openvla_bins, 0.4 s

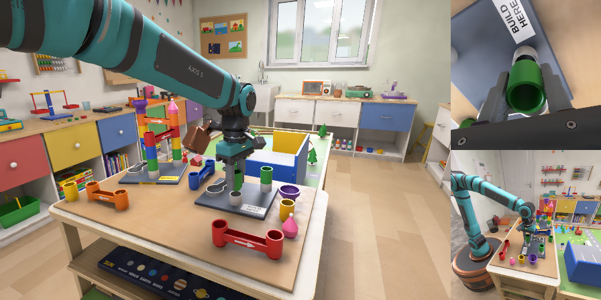R 29 87 670, 1 94 33, -62 27 -74, 35. Camera 1151, -2 -94 -33

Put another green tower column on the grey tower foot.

128 140 132 128 128 128 58
